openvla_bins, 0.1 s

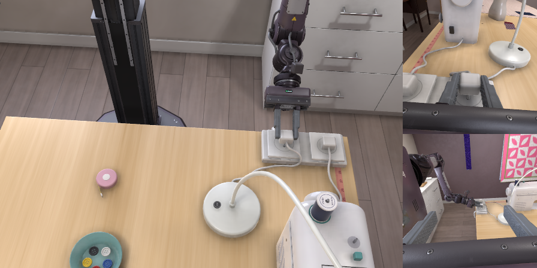R -381 -294 775, 99 12 12, -3 81 -59, 110. L 214 1 1019, -7 97 -25, -100 -6 3, 33. Camera 895, 1 -57 -82

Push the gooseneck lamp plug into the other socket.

128 128 128 128 128 128 255 128 129 130 128 128 128 0
